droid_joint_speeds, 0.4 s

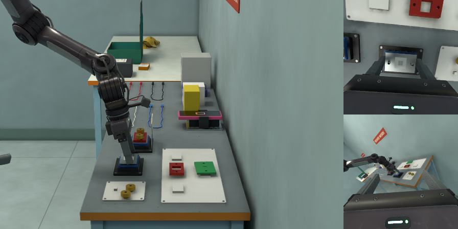R joints -46 69 -18 112 9 45 -124, 306 -183 249, 51 86 -7, 76 -49 -44, 110. L joints -2 41 -20 85 -41 -46 -98, 427 337 37, 24 6 -97, 27 -96 1, 80. Torso joints 930. Base. Camera 963 -1161 651, -25 92 -29, 96 26 0

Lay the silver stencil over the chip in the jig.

[0.00, 0.00, 0.00, 0.00, 0.00, 0.00, 0.00, 0.00, 0.02, -0.01, -0.02, -0.03, 0.03, 0.01, -0.02, 0.17, 0.000, 0.000, 0.000, 0.000]
